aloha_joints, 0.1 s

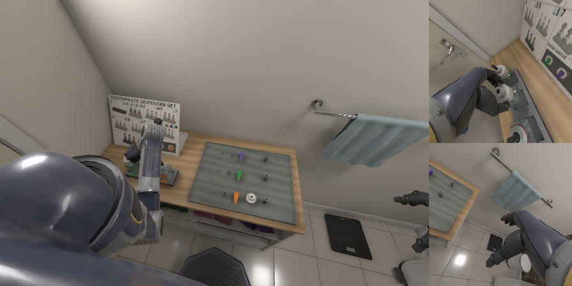R joints 50 34 -13 117 35 -115 -17, 411 -360 335, 0 0 -100, 100 9 0, 96, tips 15 -12 123, 21 106 124, 4 106 125, -13 107 122, -28 104 102. L joints 54 16 -22 95 -30 -99 70, 334 515 151, 0 0 -100, 32 -95 0, 40, tips 15 -20 124, 24 -75 125, 6 -74 125, -10 -43 56, -22 -42 51. Torso joints 713. Base. Head 26 50. Camera 102 34 770, 57 28 -77, 44 -90 0
[0.935, 0.278, -0.392, 1.652, -0.530, -1.722, 1.217, 0.42, 0.015, -0.020, 0.124, 0.024, -0.075, 0.125, 0.006, -0.074, 0.125, -0.010, -0.043, 0.056, -0.022, -0.042, 0.051, 0.876, 0.594, -0.232, 2.042, 0.611, -2.011, -0.297, 1.00, 0.015, -0.012, 0.123, 0.021, 0.106, 0.124, 0.004, 0.106, 0.125, -0.013, 0.107, 0.122, -0.028, 0.104, 0.102, 0.713, 0.000, 0.000, 0.000, 0.455, 0.874]

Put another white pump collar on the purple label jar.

[0.936, 0.263, -0.390, 1.628, -0.533, -1.688, 1.233, 0.26, 0.017, -0.037, 0.120, 0.023, -0.065, 0.123, 0.006, -0.066, 0.123, -0.010, -0.043, 0.056, -0.022, -0.042, 0.051, 0.876, 0.593, -0.232, 2.042, 0.611, -2.011, -0.297, 1.00, 0.015, -0.012, 0.123, 0.021, 0.106, 0.124, 0.004, 0.106, 0.125, -0.013, 0.107, 0.122, -0.028, 0.104, 0.102, 0.713, 0.000, 0.000, 0.000, 0.456, 0.874]
